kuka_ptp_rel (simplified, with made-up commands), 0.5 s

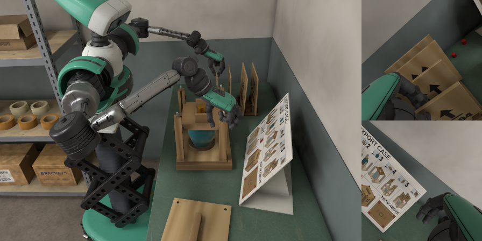R joints 108 81 -81 114 -100 77 -146, 486 -333 378, 0 0 -100, 100 0 0, 41, tips 15 19 124, 24 74 125, 6 74 126, -10 41 66, -21 40 59. L joints 34 84 -34 118 57 -54 40, 495 353 213, 7 1 -100, -100 -1 -7, 2, tips 15 -37 124, 24 -53 126, 7 -54 124, -10 -40 64, -21 -39 57. Torso joints 267. Base. Camera 442 -1067 899, -9 82 -57, 100 7 -6

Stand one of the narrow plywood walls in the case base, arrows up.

R: PTP_REL {A1 -0.01, A2 0.10, A3 0.00, A4 0.01, A5 0.03, A6 -0.05, A7 -0.07}
R: GRIP(40.9)
L: PTP_REL {A1 4.56, A2 -0.10, A3 3.72, A4 2.54, A5 6.94, A6 -5.86, A7 -5.44}
L: GRIP(0.0)
L: SET_index({index_x 0.0, index_y 1.0, index_z -0.2})
L: SET_ring({ring_x 0.1, ring_y 0.1, ring_z -5.1})
L: SET_little({little_x 0.5, little_y -1.0, little_z -2.3})
